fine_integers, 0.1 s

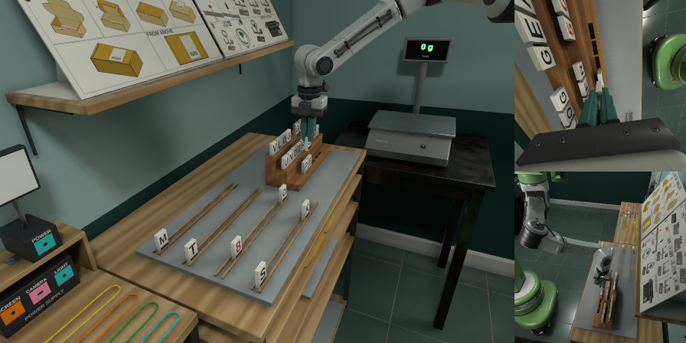R 718 -292 140, 0 0 -100, -99 12 0, 9. Base. Camera 511 656 520, 33 -83 -46, -94 -35 -4
71783,-29172,13964,-20830,23516,-3,893,0,0,0

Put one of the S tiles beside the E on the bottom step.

71309,-32518,12503,-20836,23530,-50,0,-4,-1,0
